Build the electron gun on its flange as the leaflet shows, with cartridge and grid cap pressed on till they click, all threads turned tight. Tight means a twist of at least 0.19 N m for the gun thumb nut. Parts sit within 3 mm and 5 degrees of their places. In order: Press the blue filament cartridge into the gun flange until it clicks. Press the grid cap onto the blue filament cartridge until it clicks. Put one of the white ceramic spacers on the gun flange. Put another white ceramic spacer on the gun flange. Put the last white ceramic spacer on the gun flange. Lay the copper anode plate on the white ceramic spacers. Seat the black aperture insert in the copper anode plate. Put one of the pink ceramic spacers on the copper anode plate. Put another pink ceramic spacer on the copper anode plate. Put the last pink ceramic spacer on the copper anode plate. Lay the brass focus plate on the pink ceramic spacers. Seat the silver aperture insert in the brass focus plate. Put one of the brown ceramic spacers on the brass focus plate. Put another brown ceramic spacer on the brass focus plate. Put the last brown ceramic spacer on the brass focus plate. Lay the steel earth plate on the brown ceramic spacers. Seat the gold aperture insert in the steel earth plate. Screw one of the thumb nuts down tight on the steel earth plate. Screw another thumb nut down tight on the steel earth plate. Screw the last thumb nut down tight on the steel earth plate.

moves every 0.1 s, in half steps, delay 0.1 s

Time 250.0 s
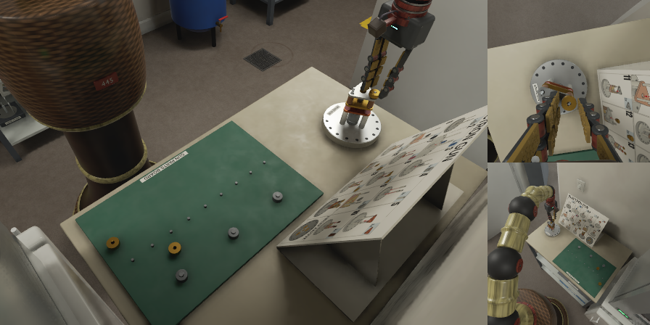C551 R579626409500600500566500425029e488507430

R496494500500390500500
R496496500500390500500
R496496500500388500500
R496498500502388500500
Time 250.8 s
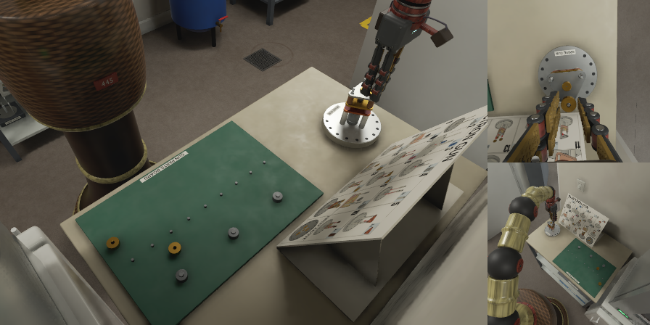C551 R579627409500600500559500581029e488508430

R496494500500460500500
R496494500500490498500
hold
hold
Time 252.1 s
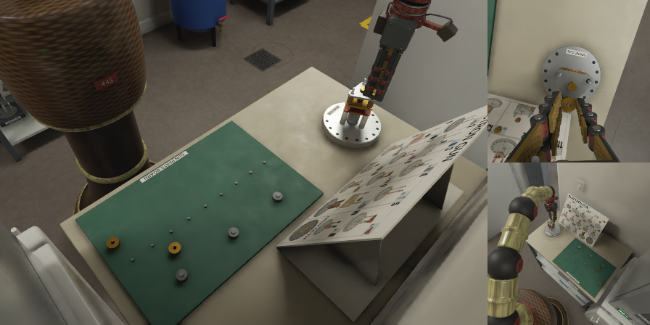C551 R579627409500600500564500577023e488507430

R496496500500610500500
R496496500500612500500
R496496500500610500500
R496496500498610500500
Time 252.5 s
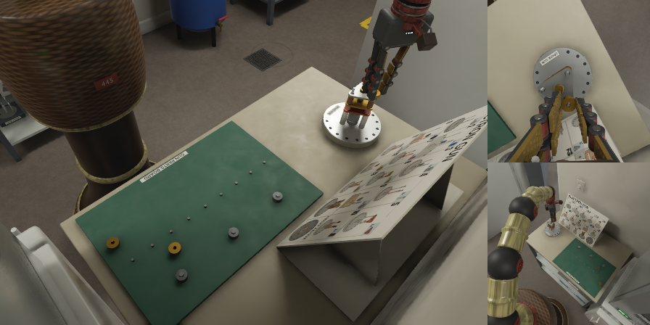C551 R579627409500600500600500505022e488507430

R496496500498612500500
R496496500500612500500
R496496500500610500500
R496496500500610500500
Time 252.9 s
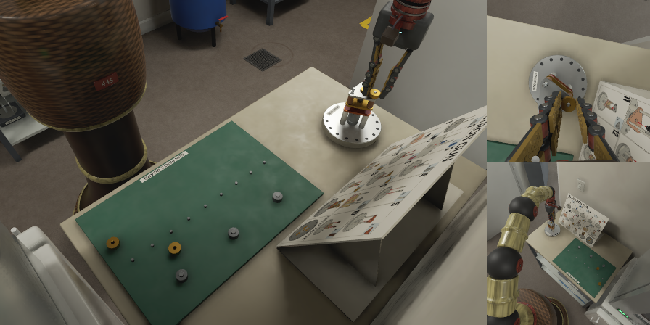C551 R579627409500600500571500429022e488507430

R496496500500612500500
R496496500500612500500
R496496500500610500500
R496496500500610500500
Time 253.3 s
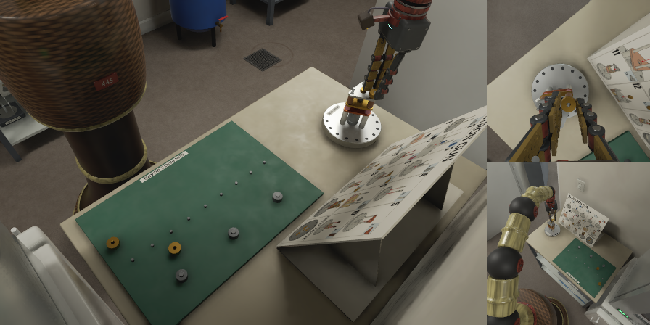C551 R579627409500600500495500400022e488508430

R496496500500612500500
R496496502498612500500
R496496502498610500500
R496496502500610498500
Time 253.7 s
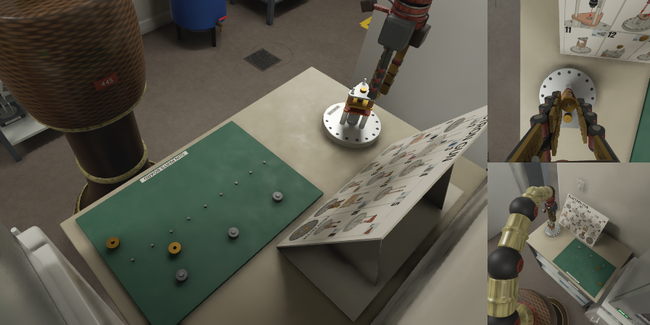C551 R579627409499600500423499437022e488508430

R496496500500612498500
R496496500500612500500
R496496502500610500500
R496496502500610500500
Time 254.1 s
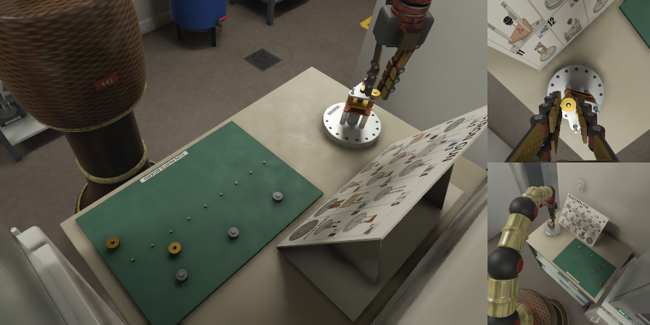C551 R579627409500600500401500515022e488508430

R496496502500612500500
R498496500498612500500
R498496500498610500500
R498496500500610498500
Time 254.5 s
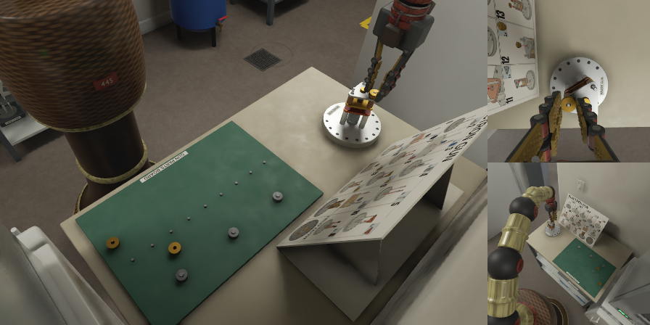C551 R579627409499600500437500578022e488508430

R498496500500612498500
R498496500498586500500
R498496500498542500500
hold
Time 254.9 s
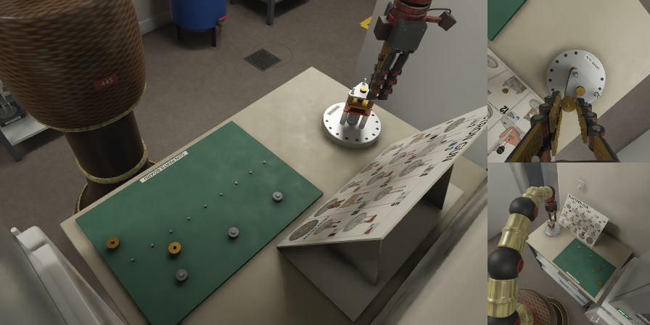C551 R579628409499600500502500600022e488508430

hold
R498496500500500498510
R498496500500500498506
hold
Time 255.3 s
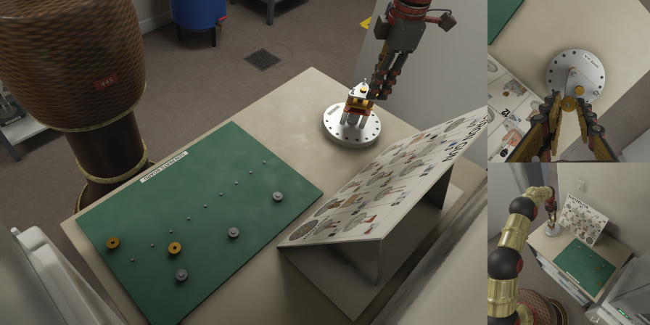C551 R579628409500600500503500600022e488508430

hold
hold
hold
hold
R494496501
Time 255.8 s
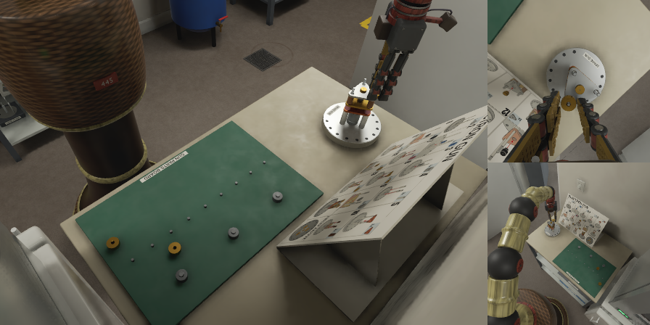C551 R580628409500600500503500600029e488508430

R494494501500492500500
R494490501500452500500
R494488501500412500500
R496490500502392500500
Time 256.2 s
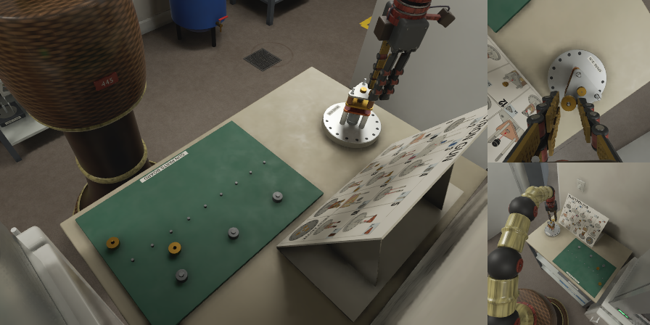C551 R579627409500600500479500598029e488507430

R496494500502388500500
R496496500500388500500
R496496500500390500500
R496494500502390500500
